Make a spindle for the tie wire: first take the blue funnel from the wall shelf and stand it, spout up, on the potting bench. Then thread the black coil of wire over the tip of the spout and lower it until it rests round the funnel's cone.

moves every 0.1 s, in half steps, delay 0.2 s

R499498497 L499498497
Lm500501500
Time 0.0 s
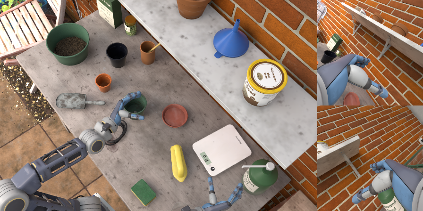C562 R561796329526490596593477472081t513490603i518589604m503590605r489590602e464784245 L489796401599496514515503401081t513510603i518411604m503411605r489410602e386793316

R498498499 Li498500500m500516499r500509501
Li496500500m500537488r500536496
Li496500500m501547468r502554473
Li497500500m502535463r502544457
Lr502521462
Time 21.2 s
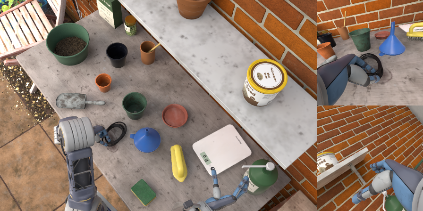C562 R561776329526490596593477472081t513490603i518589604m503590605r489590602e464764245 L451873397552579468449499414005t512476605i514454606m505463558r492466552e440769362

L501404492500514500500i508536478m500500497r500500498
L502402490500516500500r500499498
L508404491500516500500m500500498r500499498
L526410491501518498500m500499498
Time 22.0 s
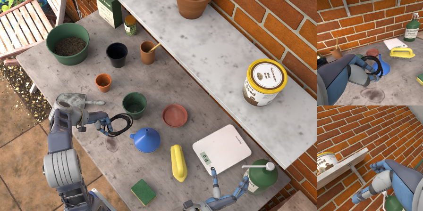C562 R561776329526490596593477472081t513490603i518589604m503590605r489590602e464764245 L459835393543579457430500429005t512475605i513453606m505462553r492465548e435759330

L578498501501514498500
L567502501500510500500
L554504502500508500500
L539502501501506498500
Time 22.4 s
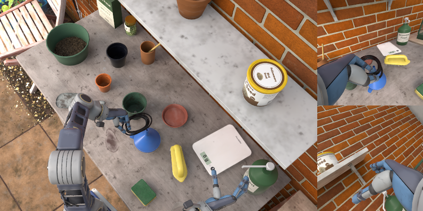C562 R561776329526490596593477472081t513490603i518589604m503590605r489590602e464764245 L477833394538579452422499438004t512474605i513453606m505462553r492464547e438759331

L527500499501504498500
hold
L503498499
hold
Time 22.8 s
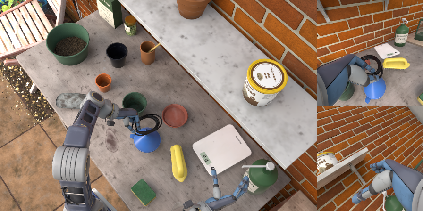C562 R561776329526490596593477472081t513490603i518589604m503590605r489590602e464764245 L485834394536579450419500441004t512474605i513453606m505462553r492464547e441759333

hold
hold
L497518501
L499540502
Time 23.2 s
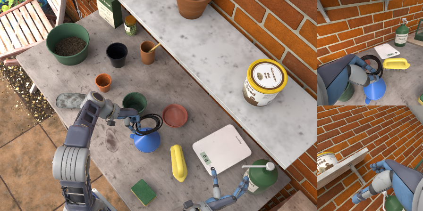C562 R561776329526490596593477472081t513490603i518589604m503590605r489590602e464764245 L485834394536579450419500441004t512474605i513453606m505462553r492464547e441759334

L499556502
L497566501
L496572498
L497572497
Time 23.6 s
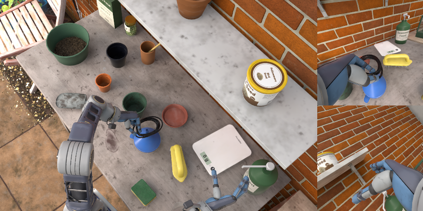C562 R561776329526490596593477472081t513490603i518589604m503590605r489590602e464764245 L485844395536579450419500441004t511474605i513453606m505462553r492464547e443760338

L497562497
L496552498
L496542498
L497534497
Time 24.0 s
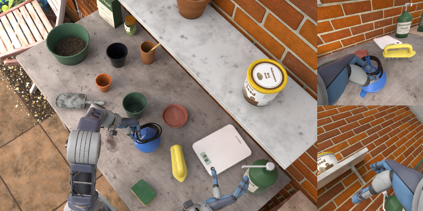C562 R561776329526490596593477472081t513490603i518589604m503590605r489590602e464764245 L485859394536579450419500441004t511474605i513453606m505462553r492464547e448764348

L497526497502500501500
L498518499
L498508499
hold
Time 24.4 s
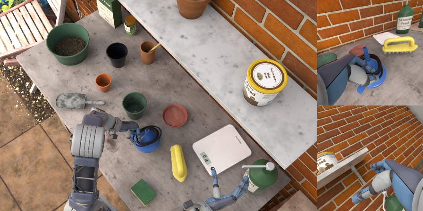C562 R561776329526490596593477472081t513490603i518589604m503590605r489590602e464764245 L485866394536579450419500441004t511474605i513453606m505462553r492464547e450767355

hold
Lt506465483i508536478
Lt504475490i505525488m500501502r500501502
L499498497t502497498i501500498m500500505r500502505
Lt502513500i499478500m500501508r500501506
Lt502515500i499478499m500501507r500501507
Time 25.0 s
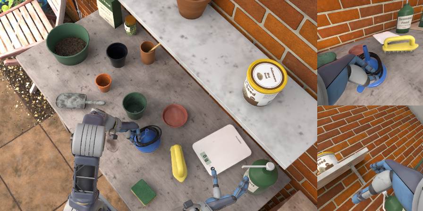C562 R561776329526490596593477472081t513490603i518589604m503590605r489590602e464764245 L485867394536579450419500441005t511475605i513452607m505463554r492464548e450767356

Lt501515500i499481498
Lt500507500i500492498m500500502
Lt500502500i500499499
Li500502500
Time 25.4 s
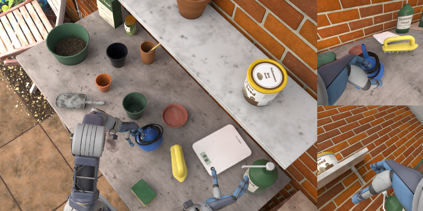C562 R561776329526490596593477472081t513490603i518589604m503590605r489590602e464764245 L485867394536579450419500441030t513490605i512430605m505464562r492466555e450767355

L496498498t500499500
L494496498
L493484497
L490470498
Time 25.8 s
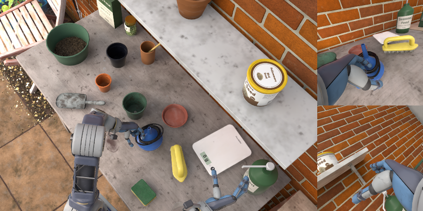C562 R561776329526490596593477472081t513490603i518589604m503590605r489590602e464764245 L484867394536579450419500441030t513490605i513431605m505463562r492466556e450767355

L479452498
L468438497
L457434499
L448436499
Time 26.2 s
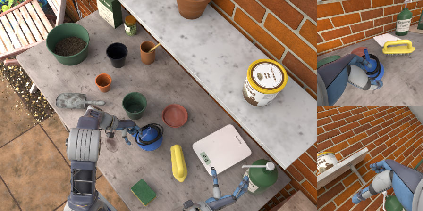C562 R561776329526490596593477472081t513490603i518589604m503590605r489590602e464764245 L481859394536579451419500441030t513490605i513432605m505463562r492466556e447765351

L446446498
L453460497
L464472498
L475480498
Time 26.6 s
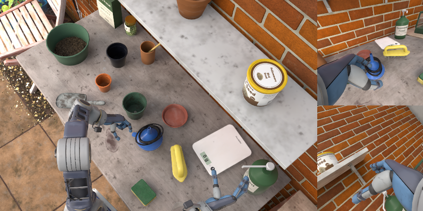C562 R561776329526490596593477472081t513490603i518589604m503590605r489590602e464764245 L470847394536579451419500441030t513490605i513432605m505463562r492466556e441761342

L487488499
hold
hold
hold
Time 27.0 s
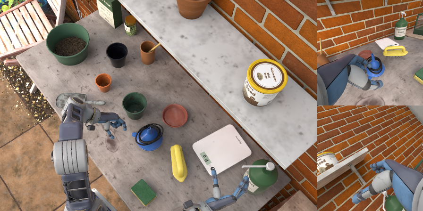C562 R561776329526490596593477472081t513490603i518589604m503590605r489590602e464764245 L466843394536579451419500441030t513490605i513432605m505463562r492466556e439760339

hold
L498500499
hold
hold
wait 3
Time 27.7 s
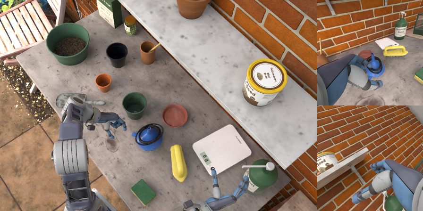C562 R561776329526490596593477472081t513490603i518589604m503590605r489590602e464764245 L466843394536579450419500441030t513490605i513432605m505463562r492466556e439761340

hold
hold
hold
hold
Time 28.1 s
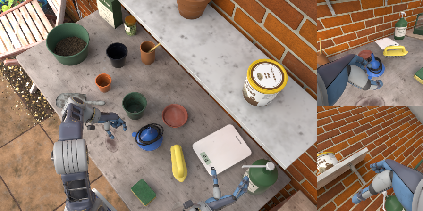C562 R561776329526490596593477472081t513490603i518589604m503590605r489590602e464764245 L466843394536579450419500441030t513490605i513432605m505463562r492466556e439761340

hold
hold
hold
hold
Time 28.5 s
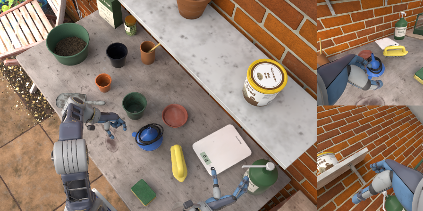C562 R561776329526490596593477472081t513490603i518589604m503590605r489590602e464764245 L466843394536579450419500441030t513490605i513432605m505463562r492466556e439761340

done
